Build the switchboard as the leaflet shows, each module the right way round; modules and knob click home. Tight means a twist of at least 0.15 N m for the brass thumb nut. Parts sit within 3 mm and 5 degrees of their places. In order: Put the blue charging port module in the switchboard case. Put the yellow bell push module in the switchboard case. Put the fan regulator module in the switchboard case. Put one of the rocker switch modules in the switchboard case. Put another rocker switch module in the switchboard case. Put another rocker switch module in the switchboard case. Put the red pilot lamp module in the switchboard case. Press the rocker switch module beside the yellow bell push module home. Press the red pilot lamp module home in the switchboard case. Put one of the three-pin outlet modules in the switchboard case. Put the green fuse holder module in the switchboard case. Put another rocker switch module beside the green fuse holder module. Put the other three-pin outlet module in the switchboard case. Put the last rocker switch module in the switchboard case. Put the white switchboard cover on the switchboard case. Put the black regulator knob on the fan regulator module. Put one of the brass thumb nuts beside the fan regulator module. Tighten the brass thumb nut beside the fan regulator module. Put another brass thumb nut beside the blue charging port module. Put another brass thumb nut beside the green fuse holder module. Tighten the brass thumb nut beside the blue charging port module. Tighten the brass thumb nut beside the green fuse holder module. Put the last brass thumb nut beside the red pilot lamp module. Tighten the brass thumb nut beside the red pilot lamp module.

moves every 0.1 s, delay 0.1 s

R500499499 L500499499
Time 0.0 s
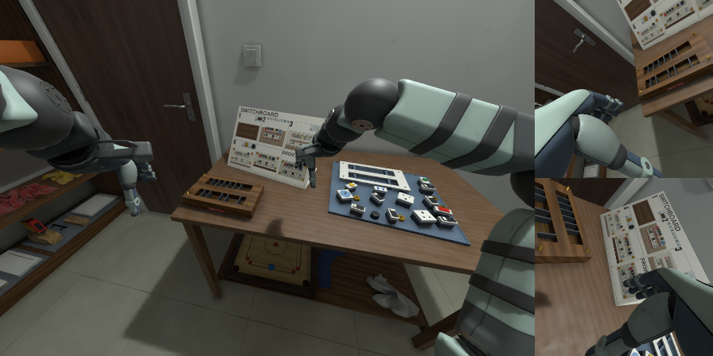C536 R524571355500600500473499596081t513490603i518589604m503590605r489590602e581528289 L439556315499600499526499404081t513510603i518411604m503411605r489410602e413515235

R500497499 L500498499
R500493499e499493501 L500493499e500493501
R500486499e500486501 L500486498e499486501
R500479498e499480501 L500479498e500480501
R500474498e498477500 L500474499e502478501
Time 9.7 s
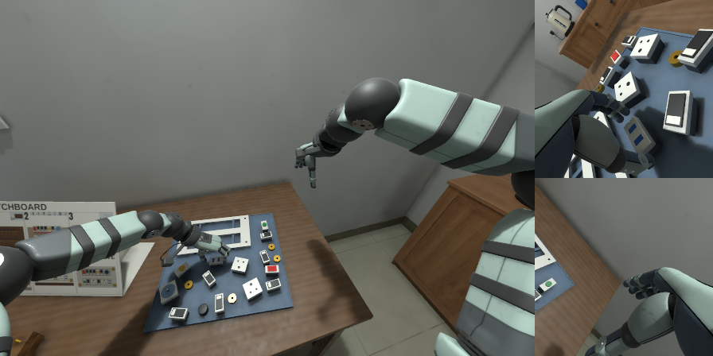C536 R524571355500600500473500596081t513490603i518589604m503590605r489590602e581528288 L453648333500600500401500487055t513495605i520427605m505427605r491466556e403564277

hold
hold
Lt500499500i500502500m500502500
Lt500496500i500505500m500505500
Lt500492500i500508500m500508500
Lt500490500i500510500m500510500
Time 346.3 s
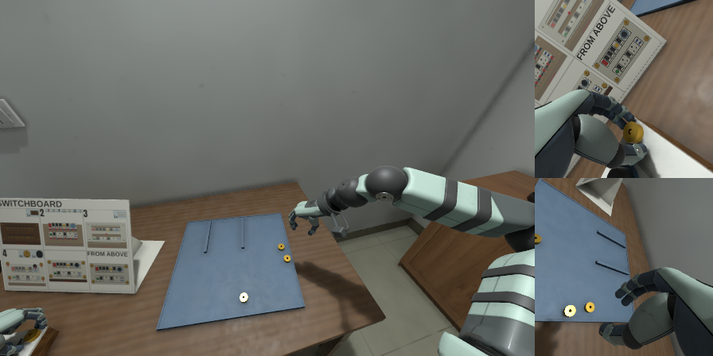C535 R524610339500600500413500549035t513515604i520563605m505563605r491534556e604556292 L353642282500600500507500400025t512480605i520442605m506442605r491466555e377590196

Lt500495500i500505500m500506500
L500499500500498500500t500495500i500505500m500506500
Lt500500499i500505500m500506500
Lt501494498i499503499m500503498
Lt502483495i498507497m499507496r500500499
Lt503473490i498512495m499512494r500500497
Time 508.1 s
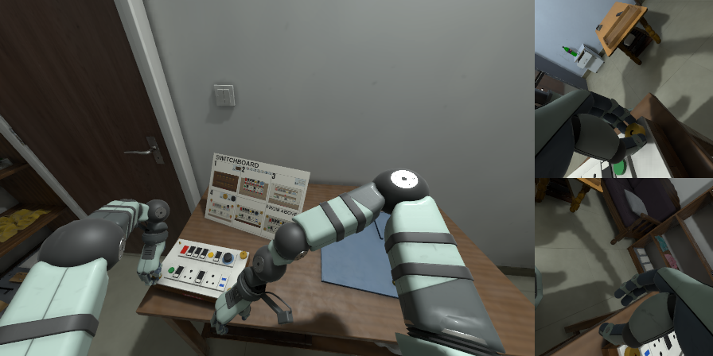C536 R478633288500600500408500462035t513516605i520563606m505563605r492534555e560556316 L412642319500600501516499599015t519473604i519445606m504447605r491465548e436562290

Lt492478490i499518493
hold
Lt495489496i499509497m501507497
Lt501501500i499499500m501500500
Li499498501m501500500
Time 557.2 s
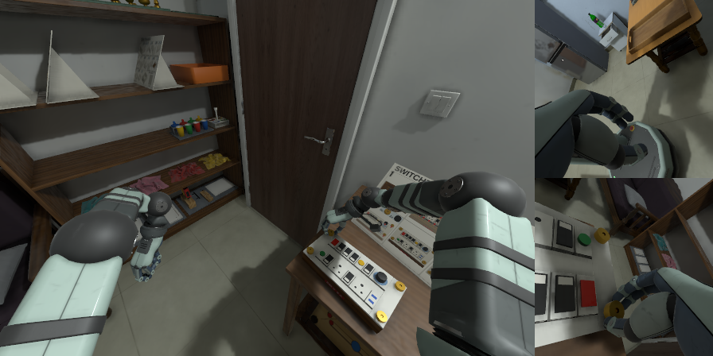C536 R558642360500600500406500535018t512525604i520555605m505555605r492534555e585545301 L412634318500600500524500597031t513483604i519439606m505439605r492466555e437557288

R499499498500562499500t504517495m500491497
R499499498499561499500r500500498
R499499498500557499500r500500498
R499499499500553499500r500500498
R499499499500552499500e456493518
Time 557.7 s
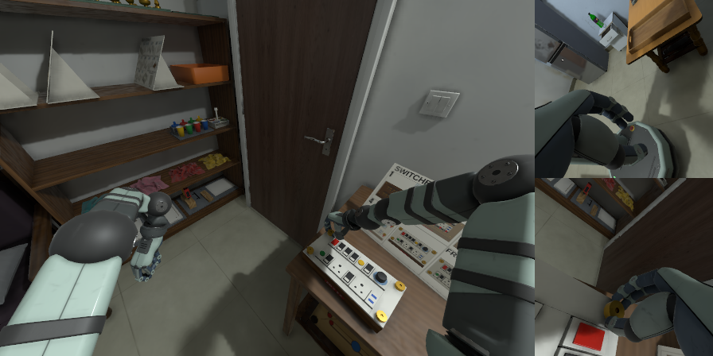C536 R558642360500600500486500599017t512525604i521555605m505555605r492534551e578535298 L412634319500600500524500597031t513483604i519439606m505439605r492466555e437557288

R499499499500550499500i498490497r500500498
R499500499500551499500t503514495i498491498m499492497r500500498
R499499499500556499500m499493497
R499499500500561499500t503515495r500501498
R500499500501562499500t503517495i498490497m500492497
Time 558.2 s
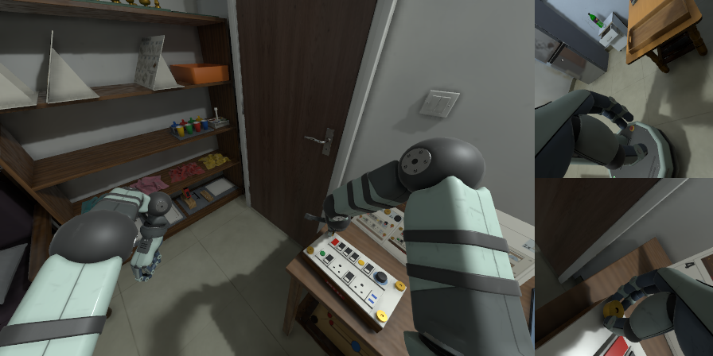C536 R558642360500600499573501569017t513525604i520555606m505554605r492534549e552539308 L412634319500600500524500597031t513483604i519439606m505439605r492466555e437557288

R500499500501562499500
R500499500501560499500t503517494r500501499
R499499500501553500500t502511497i499494498m500495498
R499499500501531500500t501503500i500499500m500499500
Rt500499500i500501500m500500499r500499501
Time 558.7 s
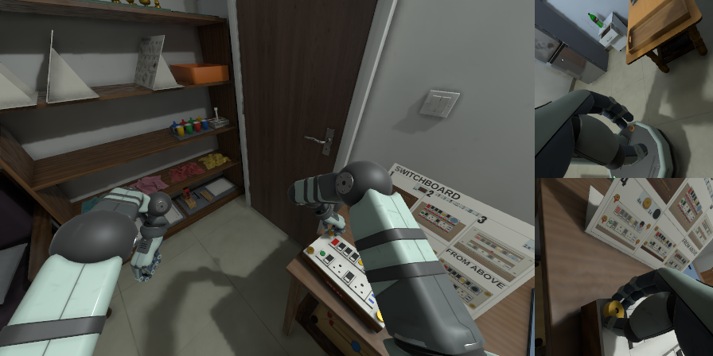C536 R558642360500600501596500473017t512525604i520555606m505554606r492536547e540554316 L412634318500600500524500597031t513483604i519439606m505439605r492466555e437557288

Rm500500499
Rt501499500m500500499
Rt501498500i500501500m500501500
Rt501496500i500503500m500503500
Rt500494500i499506500m500506500r500500503
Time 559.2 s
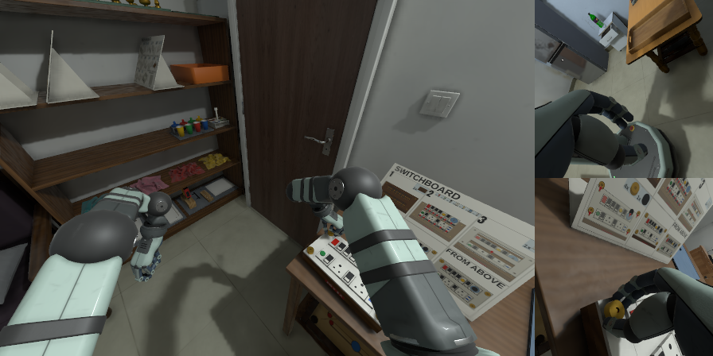C536 R558642360500600501596500470023t513522605i520558606m505558606r492535548e539555316 L412634319500600500524500597031t513483604i519439606m505439605r492466555e437557288

Rr500499505
Ri500502500
Rm501500500r500500504
Rr500500503
hold
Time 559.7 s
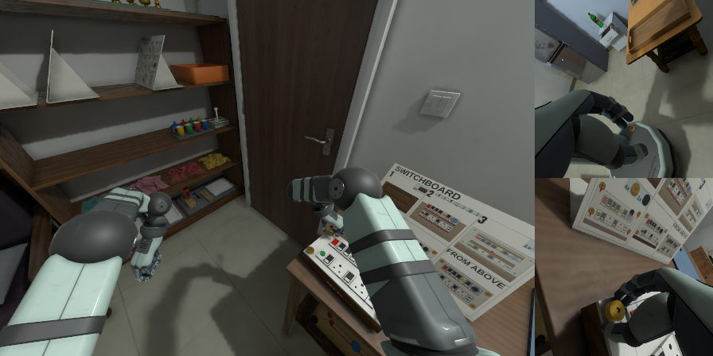C536 R558642361500600501596500471031t513518605i520562606m506562605r492534554e539555316 L412634318500600500524500597031t513483604i519439606m505439605r492466555e437557288

Rm500499500
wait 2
R501499498499475500500
R501499497499450500500
R500499496499439501500
R500499497500439501500
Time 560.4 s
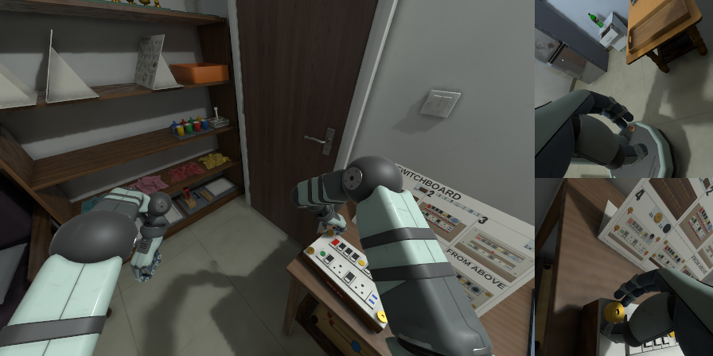C536 R558642360500600499596500527031t513518605i520562606m505561605r492534555e546544311 L412634318500600500524500597031t513483604i519439606m505439605r492466555e437557288

R500500498500438501500
R500499498500440501500
R500497499500443501500
R500494499501447501500
R500495499501449501500
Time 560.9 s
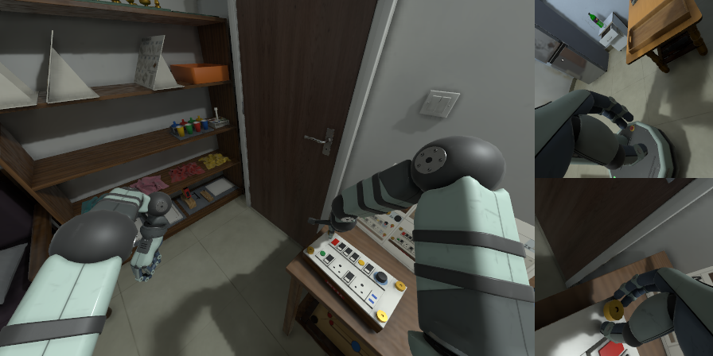C536 R558641360500600499524501597031t513518605i520562606m505561605r492534555e569534301 L412634319500600500524500597031t513483604i519439606m505439605r492466555e437557288

R500497499500450501500e550510483
R500498500500448500500
R500498500501443500500
R500499499501439501500
R500501499501437501500
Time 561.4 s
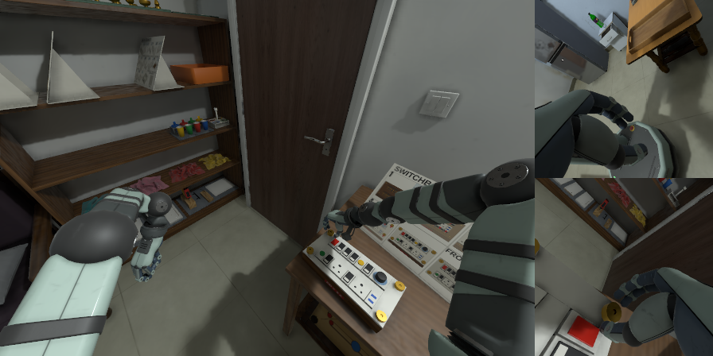C536 R558640360500600500433500574031t513518605i520562606m505561605r492534555e587541297 L412634319500600500524500597031t513483604i519439606m505439605r492466555e436557288

R501503499501443500500t500502500i500495500m500498500
R500503498500465500500t500505500i500493500m500495500
Ri500493499m500495500
R498499498500498500500t500505500i500492499m500495500
Rt500505500i500498500m500499500
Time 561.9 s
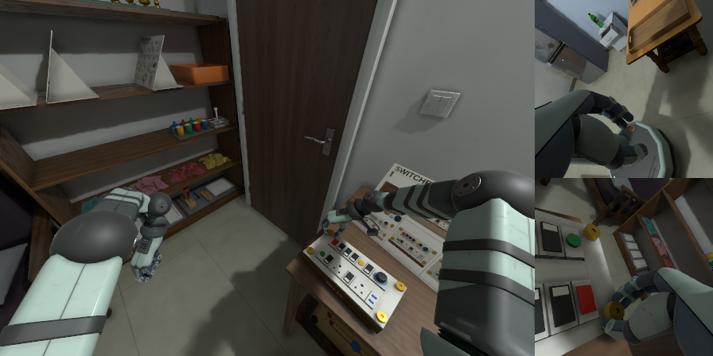C536 R558642360500600500404500529021t513522605i521555606m505557606r492534555e586547302 L412634318500600500524500597031t513483604i519439606m505439605r492466555e437557288

R500499498i499499500
R500499498500506500500t500504499i499497499m500497499
R499500499500528500500t501509497i499493498m500493498r500500498
R499500499500550500500t502515495i498489497m499490496
R499499498500561499500t502516495r500500497
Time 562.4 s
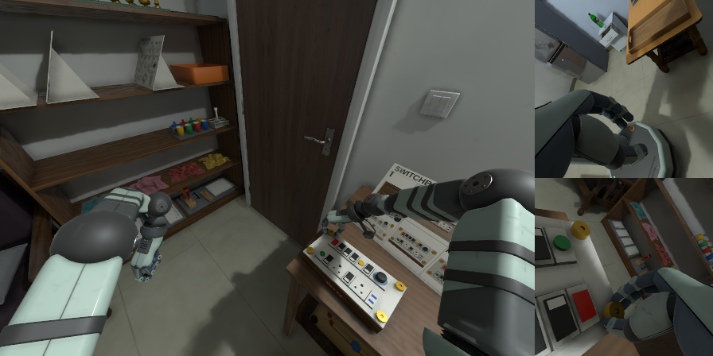C536 R558642360500600500422500562018t512524604i520554605m505555605r492534554e587543298 L412634319500600500524500597031t513483604i519439606m505439605r492466555e437557288

R499499498500561499500t503517495m499491497e491483494
R499499499500558499500i499490497m500491497r500500498
R500500499500553499500r500500498
R501500499500551499500r500500498
R501499499500551499500
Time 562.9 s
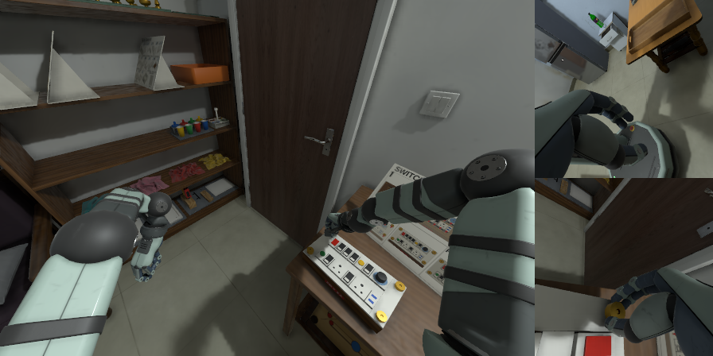C536 R558642360500600500510500599016t510525604i521552605m505556606r492534551e575535300 L412634319500600500524500597031t513483604i519439606m505439605r492466555e437557288

R501500498500553499500t505515495m499490496r500500498
R502500498500556499500
R503499498499560499500t508515495i498495498m499488495r500501498
R503499498499564499500
R502499498500564499500t512515495
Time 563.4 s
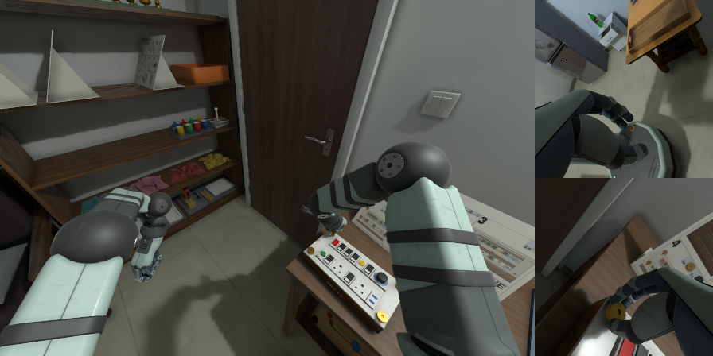C536 R558642361500600500590500544014t507526603i521549604m505557606r492534548e550541310 L412634318500600500524500597031t513483604i519439606m505439605r492466555e438557288

R501499497500562499500
R500499495499556500500t504509498i499499500m499490497r500501499
R498499494499535501500t495498501i501502501m500497499r500501500
Rt492491503i501503501m500502501r500499500
R496500495499503501500m500503500r500499501
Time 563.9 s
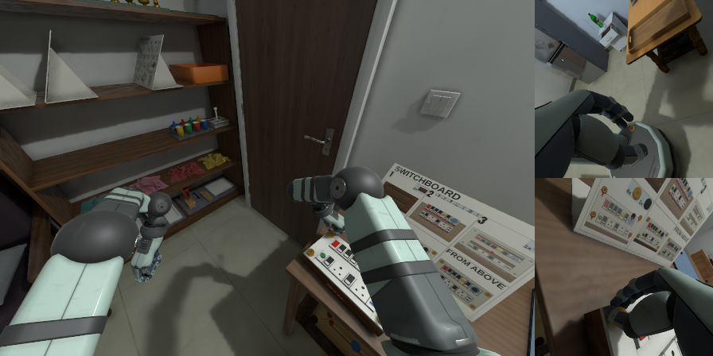C536 R558642360501600500596499471007t516532602i520547604m506556606r492535548e539555315 L412634318500600500524500597031t513483604i519439606m505439605r492466555e437557287

Rt494493501i501503500
Rt495495500m499502500
Rt495493500i501504500m499504500
Rt496491500i500509501m500506500r500500502
Rt499492500i500510501m500504499r500499504
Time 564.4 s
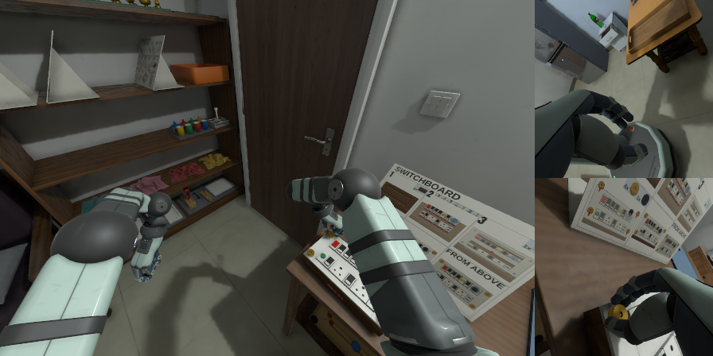C536 R558642360500600500595500470022t511522604i521553604m505562606r492534549e539556316 L412634318500600500524500597031t513483604i519439606m505439605r492466555e437557288

Rt501495501i499508501m500501499r500499505
Rt502498501m500498500r500500505
Rm500498500
Rm500498500
Rt501500500r500500501
hold
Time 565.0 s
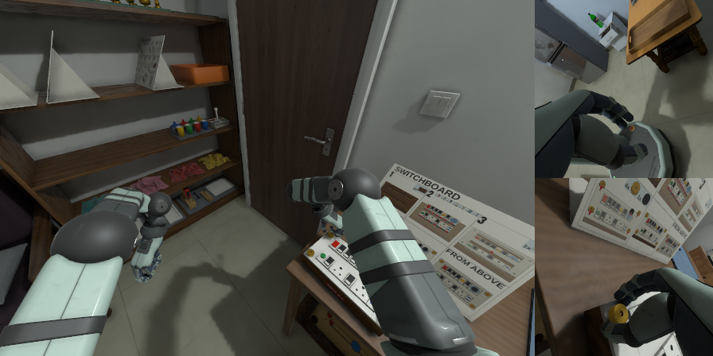C536 R558642360500600499595500470031t512517605i520560605m505561605r492534555e539556316 L412634318500600500524500597031t513483604i519439606m505439605r492466555e437557288

hold
R500499495501478500500
R500499492501456500500
R499498492500445501500
R500499495500442501500
R500500498500439501500
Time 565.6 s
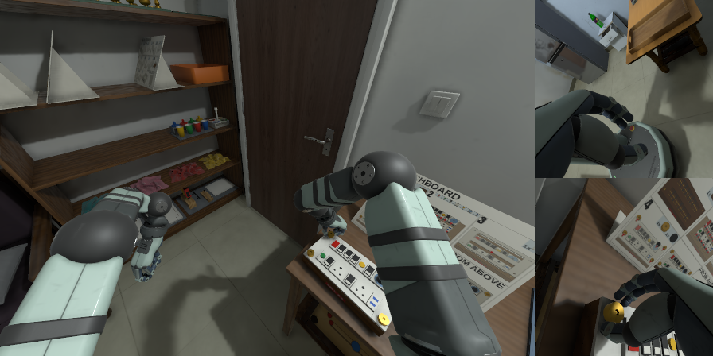C536 R558642359500600500591500541031t513517605i520560605m505561605r492534555e549541310 L412634319500600500524500597031t513483604i519439606m505439605r492466555e437557288

R500500498500438501500
R500498498500442501500
R500495498501446501500
R500494499501449501500
R500496499501451501500
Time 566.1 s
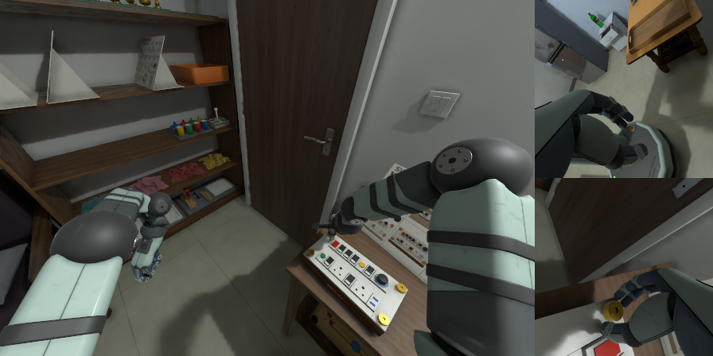C536 R557641358499600499513501599031t513517605i520560605m505561605r492534555e575534299 L412634319500600500524500597031t513483604i519439606m505439605r492466555e437557288

R500498500501449500500
R500498500501446500500
R500498500500441500500
R500500499500438501500
R500504499501438501500t500501500m500499500
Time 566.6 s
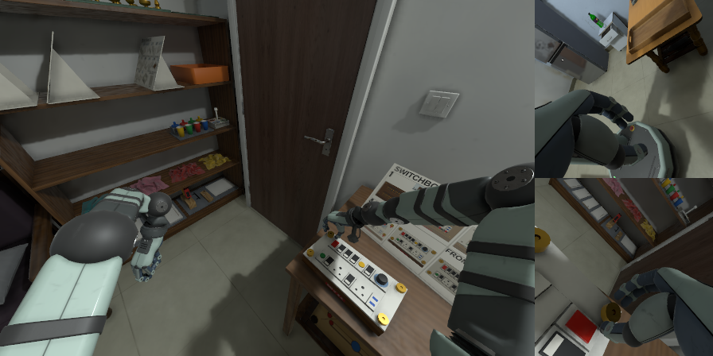C536 R558641359500600499424500565031t513518604i520560605m505561605r492534555e588542297 L412634319500600500524500597031t513483604i519439606m505439605r492466555e436557288

R500504499501438500500t500504500i500496500m500496500
R500501499500439500500t500505500m500495500
R500499498500455500500i500495500m500495500
R500499497500480500500t500504500i500495500m500495500
Rt500504500i499500500m500495500
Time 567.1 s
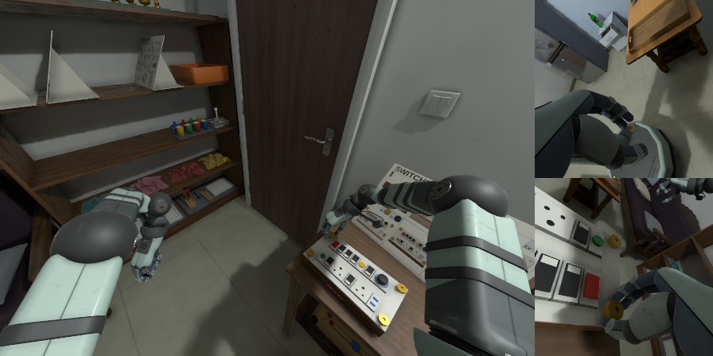C536 R558642358500600500401500485021t513523604i520557606m505556606r492534555e582553307 L412634318500600500524500597031t513483604i519439606m505439605r492466555e437557288

Rt500504500i500501500m500500499
R500499498499518500500t500501499i500498499m500498499
R499499498499543500500t501506498i500493499m500495498r500500499
R499499497500559500500t501512496i499491498m500491497r500500497
R499499497500562499500t503516495i499491498m500491497
